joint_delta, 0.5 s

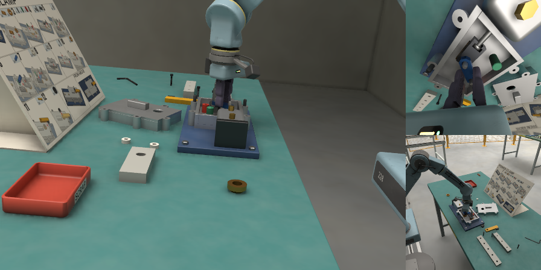R joints 14 34 -1 103 -12 49 8, 550 -130 64, 0 0 -100, 60 80 0, 17. Torso joints 506. Base. Camera 571 902 317, 1 -95 -31, -100 -4 8

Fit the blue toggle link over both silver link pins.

R497499498499500501505515 B500500500
